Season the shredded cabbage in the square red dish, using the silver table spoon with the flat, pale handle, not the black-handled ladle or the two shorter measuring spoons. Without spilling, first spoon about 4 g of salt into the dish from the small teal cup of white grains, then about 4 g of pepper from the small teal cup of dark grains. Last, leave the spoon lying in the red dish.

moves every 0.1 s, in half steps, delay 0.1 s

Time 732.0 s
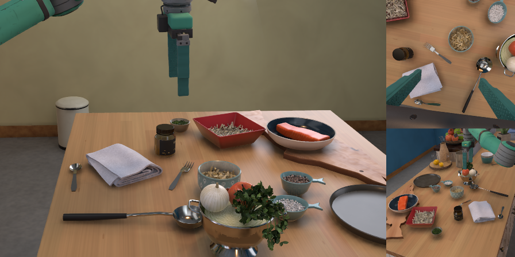C521 R495578526504600506520505402128e414532573

hold
R498502500500504500500
R494506499502512502500
R488510500505526505500
R480516500508540507500
R474522501510554508500
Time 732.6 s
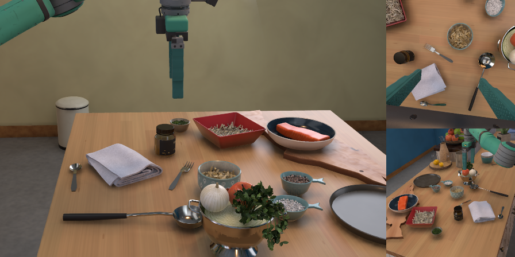C521 R493580526502600508506507400128e414532574

R467526501512564510500
R465528499513568514500
R465528501513568514500e494494501
R467528501513568516500e490482500
R465528501512568518500e492492502
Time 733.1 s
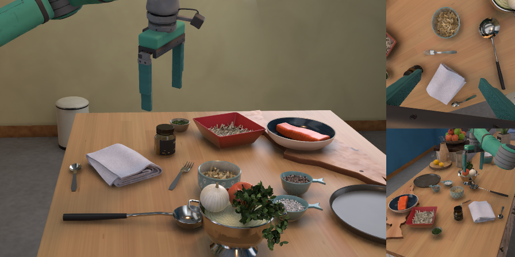C521 R484587526500598519448516416128e412534575

R465528499510568520500
R465528501510568520495
R465528501511568522500e500498500
R465528499509568525495e502496498
R465526499510566527500e503496495
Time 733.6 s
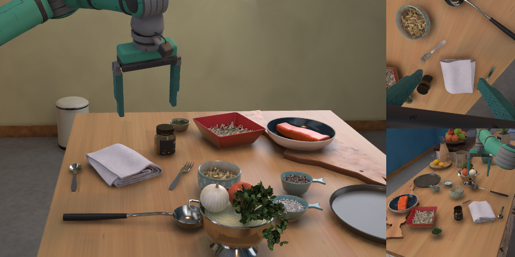C521 R474596526497595531404506472118e411534576

R467528501510564527495e498478492
R467528499510564529500e500480490
R465526499508564531494
R465526501507564533500
R465528501507562533495e509506496
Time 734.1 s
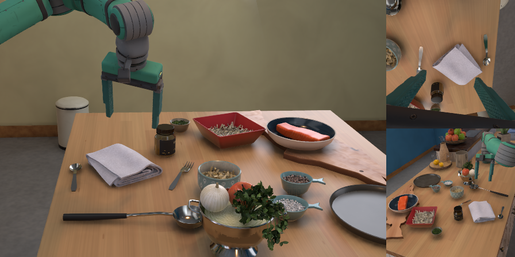C521 R465603526494591542407479531107e412532574

R465528501507562533500e510496490
R465526499507562535495e512500489
R465526499508560537500e513484483
R467526499508560539495e514476477
R465526501507558542500e517492482
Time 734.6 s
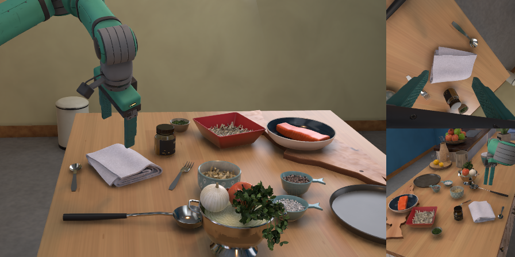C521 R457610526492585552444453568092e415531572

R465528501505558544495
R465526499505556544500
R467526499505556544495e522496479
R467528499505556546500e521482471
R465526499506554548494e524498477
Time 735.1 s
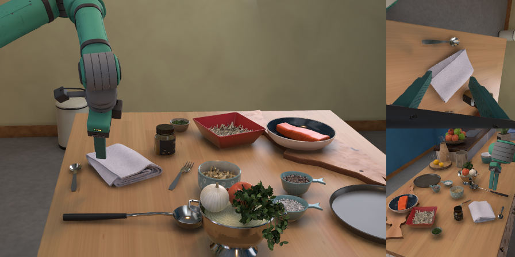C521 R447618526489577563514439578082e421530566

R465526499504552548500e525520485
R467526499502552551495e524504477
R467526499503552553500e526492468
R465526499503550553495e527506474
R465526499501548553500
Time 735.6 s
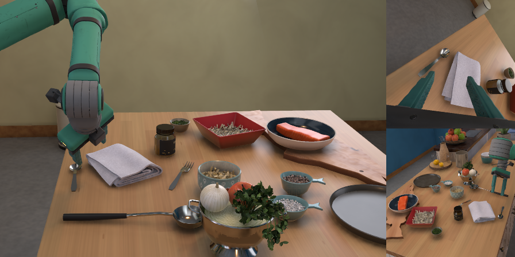C521 R438624526487570570568455557066e426531561

R467526499501546555500e529512472
R469524498503542553500e531500461
R473520499505536546500e531510463
R478516501505526534500
R485510499504518522500
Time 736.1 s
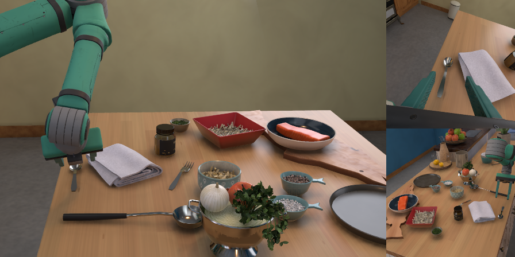C521 R430631526485561578597495522066e436536552

R492504500502510512500
hold
hold
R502500498500500500500
hold
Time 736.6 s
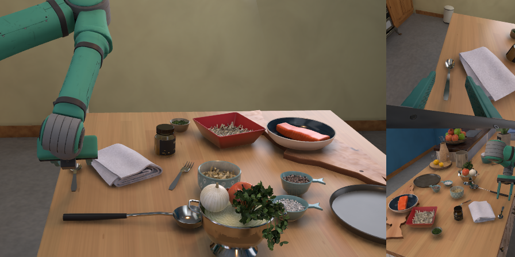C521 R429631526485559580598500518066e437538551

R502500498500500500493
R498504500
R499510506500500500494
R497518515
R494528520500500500493
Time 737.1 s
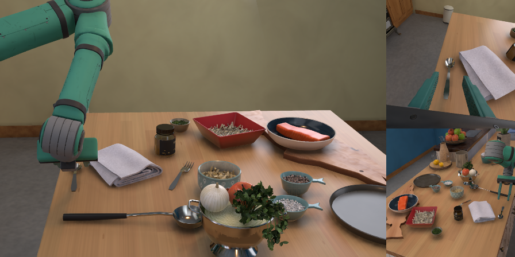C521 R429634527486559580598500518053e437539551

R493538524e500516508
R493544526500500500493e505502495
R495544524e505500493
R496538519e504512501
R495530513
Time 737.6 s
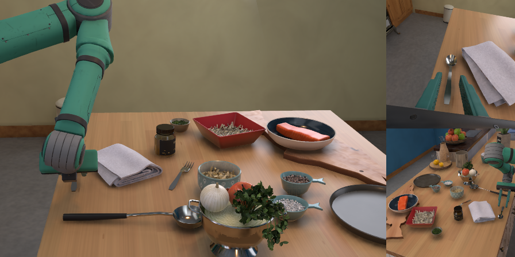C521 R427644533485558580598500518039e438542552

R496522509
R499514506
R501508504
hold
hold
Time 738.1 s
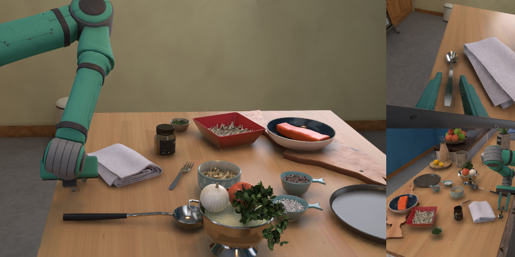C521 R426648534485559580598500518039e438545553

R500500500500500500461
hold
hold
hold
hold
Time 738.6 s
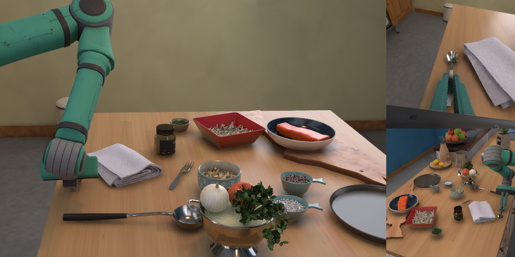C521 R427648535485559580598500518011e438545553

R500494500
R500488500
R502474500499496496500
R508458498496494493500
R522442496494488483500
R535430491494480473500
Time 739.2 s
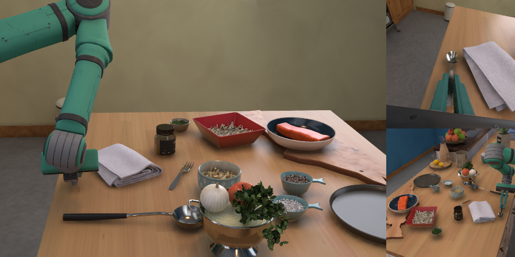C521 R428641534486561578598496521011e434536555

R547422488494470460500
R556422486494464452500e448442525
R563426487493458448500e453466530
R565434487493454446500e464492534
R565440487495452446500e473500528
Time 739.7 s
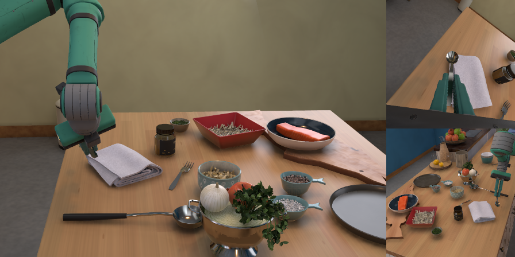C521 R442621530489571569577462551011e421523562

R565446489493452448500e480490514
R567454486492452451500e485488505
R566462484490450451500e495514515
R566468484490448451500e499520515
R565472487488446453500
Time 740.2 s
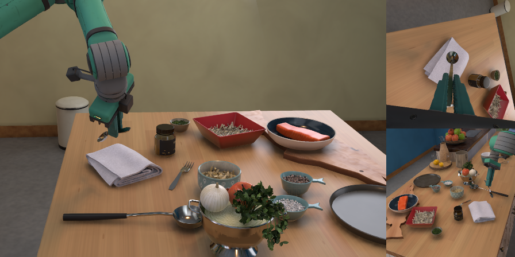C521 R459609526494580559523443579011e418524565

R566476484487446456500
R566480484485446458500
R566482482486444460500
R566484484486444460500
R566486484484444462500
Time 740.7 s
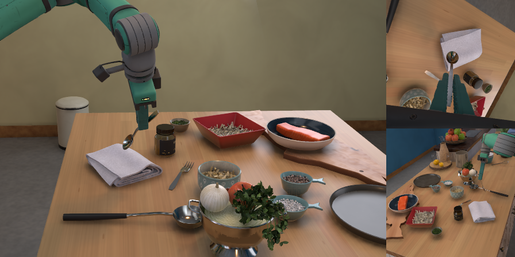C521 R475603523499588548466454582011e418524564

R566488484482442463500
R566488484482440465500
R564490483481440467500
R564492483480440472500
R566492484480440472500e519520494
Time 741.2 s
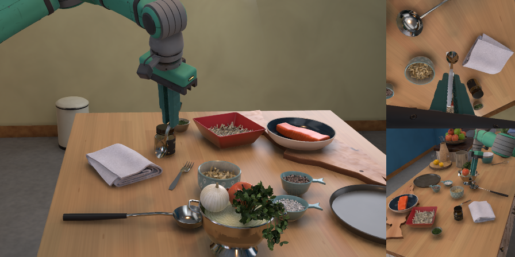C521 R494600518506594533413488549011e422526562

R568494484480438473500e526544499
R566498484479438476500e526546499
R564504483479438478500e523534493
R564506483479436478500e520522490
R566514484476436481500
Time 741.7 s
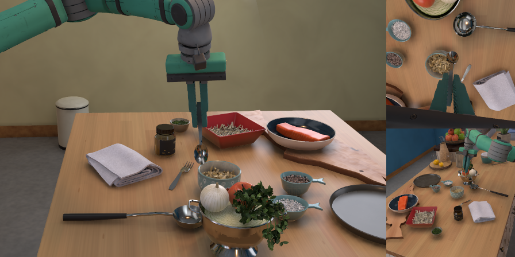C521 R510599514510597521401511499011e428534561

R566518484474436483500
R566524484474436485500
R566532482475436487500
R566540484473434489500
R566550482472434492500
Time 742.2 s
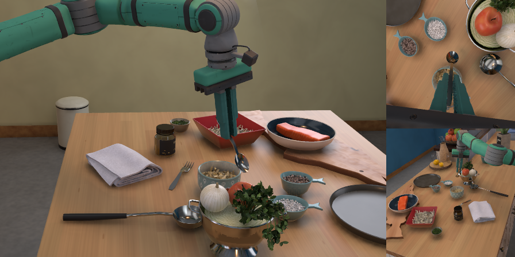C521 R529606509516599505426515435011e436544555

R560552483474440491500
R554550485478448492500
R541540489482462493500
R527528492487474497500
R514514497493486497500
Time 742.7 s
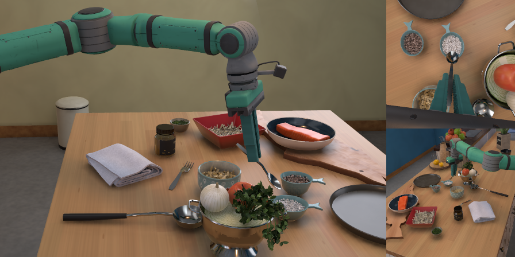C521 R543618505522597493465501406011e440554553

R505506497
hold
hold
R500500500
R500504500500500502500
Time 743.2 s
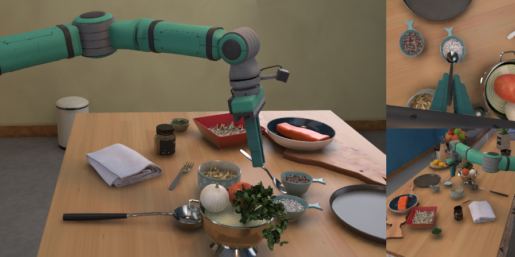C521 R544619505523597492468500405011e441555552

R498510502501500506500
R498518502502500510500
R500524502504500511500
R504528499504500509500
R504530499504502507500
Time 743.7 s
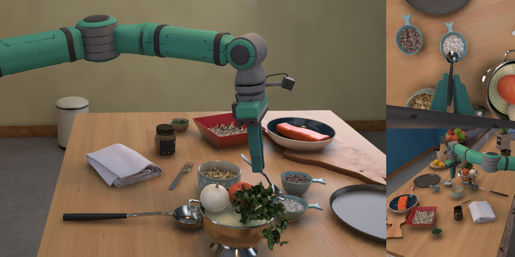C521 R544624505516599494468499405011e444556548

R508530498
R509528496500500498500
R510524498496500491500
R508524498495500485500
R508522498493500477500
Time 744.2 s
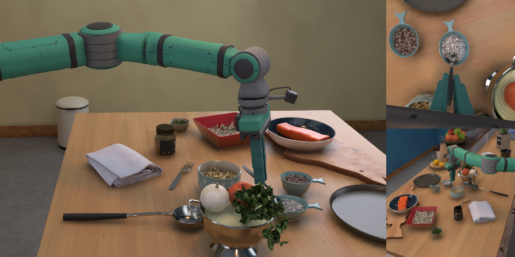C521 R547632504519598493468500405011e444561548

R505520497490500473500
R504518499488500470500
R504514499487500468500
R500512500489500468500
R496508501489500468500
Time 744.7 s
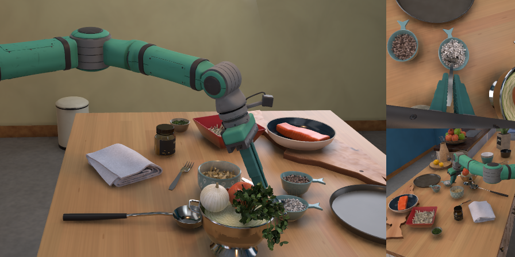C521 R548636504545588485468500405011e433567565

R494508501489500468500
R493508497489502468500
R496506503489502468500
R495500503487500468500
R495494505488500470500
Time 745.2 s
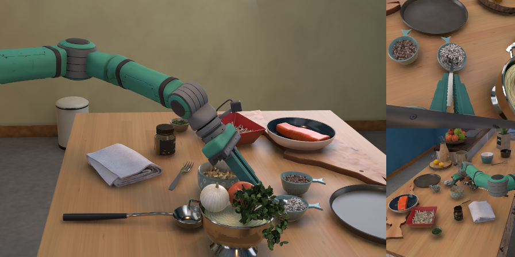C521 R546638504568570477468500405011e419580577

R497488505490500473500
R496480503493500477500
R498476500494500479500
R498476498494500481500
R498478498495500485500
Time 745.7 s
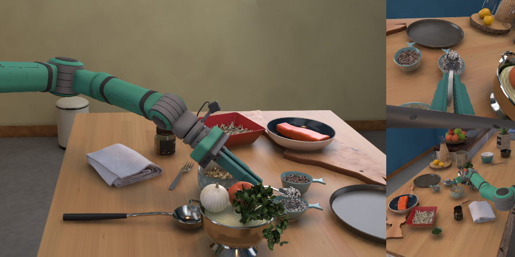C521 R545633505581552472467500405011e410594582

R500482498496500491500
R500490500497500495500
R500496500499500496500
hold
hold
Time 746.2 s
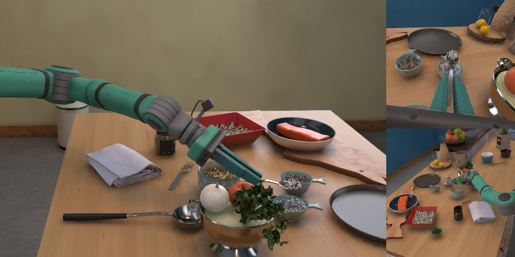C521 R545630505583547472468500405011e408598582

hold
hold
hold
R500496500
R500492500
R498488502
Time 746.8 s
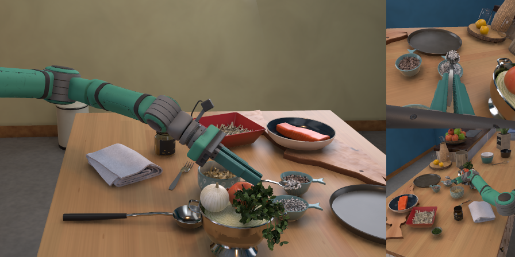C521 R545630505583547472468500405011e408598582

R497486507
R497486513
R496486519500498500500
R495486526e486482513
R492484530500496500500e483480516
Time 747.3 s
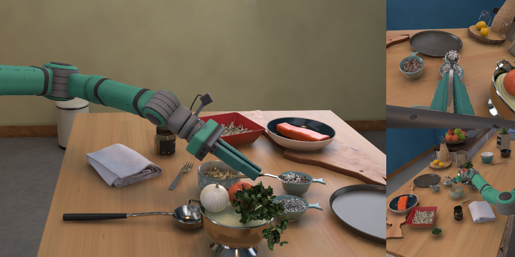C521 R544626508584547472468500405011e406594584

R489484537
R488486541500496500500
R488488550500496500500
R486490552500496500500
R486492560500494500500
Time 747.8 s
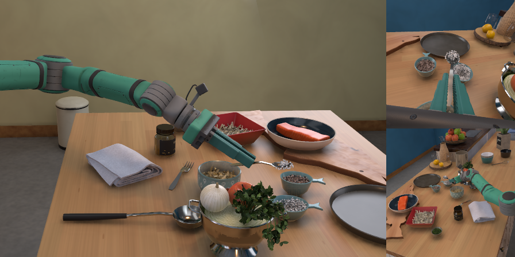C521 R542623517584547475471500404011e400591588

R484496562500494500500e463488520
R483498565500494500500e461486520
R483500565500494500500e463486518
R484502562500494500500
R485502564500494500500
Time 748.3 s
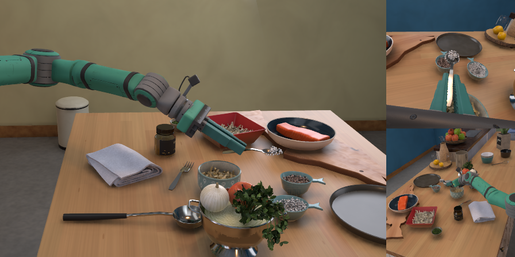C521 R537622536586547480477500403011e389587594

R483502565500494500500
R482502563500494500500
R483502565500494500500e466484513
R485502564500494500500e468480513
R484502562502494500500
